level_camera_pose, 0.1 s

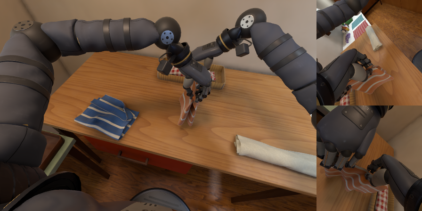R 149 354 426, -1 100 0, -97 -1 25, 0, tips 18 44 122, 22 60 125, 4 59 125, -12 55 122, -27 56 109. L 120 353 312, 1 100 0, -97 1 25, 2, tips 13 -44 121, 21 -61 125, 5 -59 125, -13 -58 121, -27 -59 110. Base. Head 15 52. Camera 1403, 0 79 62, 100 0 0
R537589357499600500403499525000t500500500i500500500m500500500r500500500l500500500 L530588328501600500403501525002t500500500i500500500m500500500r500500500l500500500 B500500500 E500500

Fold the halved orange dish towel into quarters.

Rt500519491i499485494m500493497l500501500 L530588327501600500403501525020t502516503i500496500m499494500r500493500l500493500
